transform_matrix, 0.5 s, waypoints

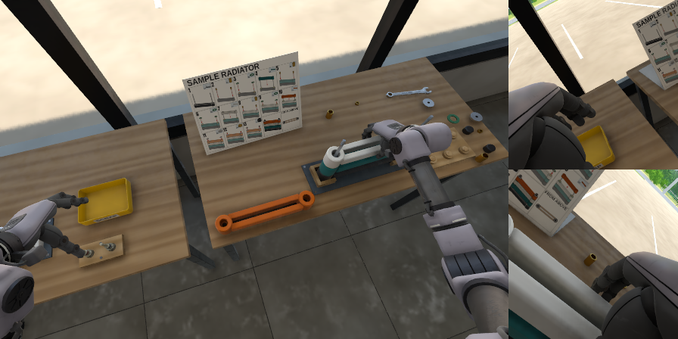R 520 -537 151, 0 -5 -100, 100 2 0, 64, tips 15 7 124, 24 87 125, 5 86 125, -11 40 66, -27 38 59. L 450 311 336, 0 -20 -98, -100 0 0, 96, tips 15 12 123, 26 -105 124, 5 -106 125, -16 -106 122, -40 -102 103. Base. Head -17 64. Camera 219 -18 874, 42 -13 -90, -30 -96 0
right matrix: -0.015 1.000 0.003 0.520 0.998 0.016 -0.054 -0.537 -0.054 0.002 -0.999 0.151; gripper: 0.064; thumb: 0.015 0.007 0.124; index: 0.024 0.087 0.125; middle: 0.005 0.086 0.125; ring: -0.011 0.040 0.066; little: -0.027 0.038 0.059
left matrix: 0.001 -1.000 0.002 0.450 -0.980 -0.001 -0.197 0.311 0.197 -0.001 -0.980 0.336; gripper: 0.096; thumb: 0.015 0.012 0.123; index: 0.026 -0.105 0.124; middle: 0.005 -0.106 0.125; ring: -0.016 -0.106 0.122; little: -0.040 -0.102 0.103
base: 0.000 0.000 0.000
head: -0.300 1.120

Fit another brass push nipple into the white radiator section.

right matrix: 0.031 1.000 0.002 0.528 1.000 -0.031 -0.002 -0.521 -0.002 0.002 -1.000 0.211; gripper: 0.049; thumb: 0.015 0.016 0.124; index: 0.023 0.078 0.125; middle: 0.005 0.077 0.125; ring: -0.012 0.040 0.066
left matrix: 0.002 -1.000 0.002 0.450 -0.983 -0.003 -0.185 0.311 0.185 -0.002 -0.983 0.336
head: -0.298 1.120
